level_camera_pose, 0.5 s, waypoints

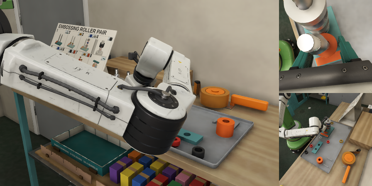R -35 362 838, -35 84 42, 76 0 65, 59. Camera 432, 0 37 93, 100 0 0
R491590460465584542576500565059

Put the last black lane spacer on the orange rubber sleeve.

R499585451470584546584500554059
